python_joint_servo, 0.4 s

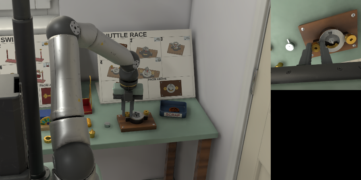R joints -95 42 -46 103 38 52 132, 289 453 57, 0 0 -100, 98 -19 0, 18. Torso joints 399. Camera -41 -990 995, 21 85 -49, 98 -22 4
arm.servo_j([-1.657, 0.726, -0.810, 1.793, 0.657, 0.912, 2.310])
arm.gripper.move(0.018)
torso.move(0.399)

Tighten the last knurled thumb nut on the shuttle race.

arm.servo_j([-1.660, 0.726, -0.814, 1.792, 0.659, 0.914, 2.323])
arm.gripper.move(0.028)
